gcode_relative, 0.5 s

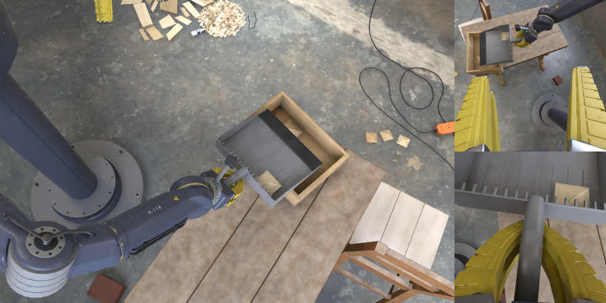R 715 -14 845, 31 54 -78, 86 -51 0, 0. L 436 148 1259, 48 -48 -73, -57 -81 15, 110. Camera 774 -370 1926, -9 38 -92, 96 29 2

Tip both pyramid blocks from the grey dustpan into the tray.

T1 G91 G1 X0.7 Y0.5 Z3.5 A-2.4 B1.6 C0.0 S0.0
